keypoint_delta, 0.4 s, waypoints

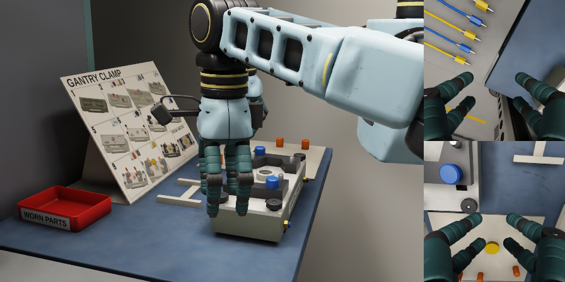R 77 250 1025, 2 100 8, -96 0 28, 29, tips 19 -23 131, 19 23 130, -19 20 130, -19 -20 129. L 15 222 540, 0 100 0, -12 0 99, 52, tips 18 34 131, 19 -34 131, -19 -34 131, -19 34 131. Base. Camera 370, 0 26 96, 100 0 0

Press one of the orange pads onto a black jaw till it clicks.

R445553607506499495499499503t500499501i500501501m500504501r500496501 L500500501499500504500500495t500500500i500500500r500501500 B500500500
